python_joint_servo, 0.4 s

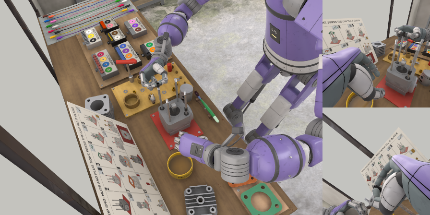R joints 43 43 -44 105 137 -9 -6, 499 -22 220, 4 100 -3, 100 -3 6, 1, tips 18 34 106, 19 55 108, 6 45 63, -10 43 56. L joints 47 41 -16 90 95 -75 -16, 479 170 153, -29 -55 -78, -78 61 -14, 28, tips 15 -25 125, 21 -69 125, 4 -68 125, -13 -69 122. Torso joints 466. Base. Camera 678 537 891, -18 -57 -80, -89 43 -11
right.servo_j([0.758, 0.755, -0.773, 1.837, 2.394, -0.154, -0.096])
right.gripper.move(0.001)
right.move_thumb(0.018, 0.034, 0.106)
right.move_index(0.019, 0.055, 0.108)
right.move_middle(0.006, 0.045, 0.063)
right.move_ring(-0.010, 0.043, 0.056)
left.servo_j([0.812, 0.708, -0.276, 1.565, 1.653, -1.308, -0.277])
left.gripper.move(0.028)
left.move_thumb(0.015, -0.025, 0.125)
left.move_index(0.021, -0.069, 0.125)
left.move_middle(0.004, -0.068, 0.125)
left.move_ring(-0.013, -0.069, 0.122)
torso.move(0.466)
base.move(0.000, 0.000, 0.000)

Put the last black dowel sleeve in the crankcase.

right.servo_j([0.757, 0.759, -0.766, 1.836, 2.396, -0.162, -0.094])
right.gripper.move(0.000)
right.move_thumb(0.019, 0.040, 0.104)
right.move_index(0.020, 0.051, 0.105)
right.move_middle(0.007, 0.046, 0.063)
right.move_ring(-0.010, 0.042, 0.056)
left.gripper.move(0.029)
left.move_index(0.021, -0.068, 0.125)
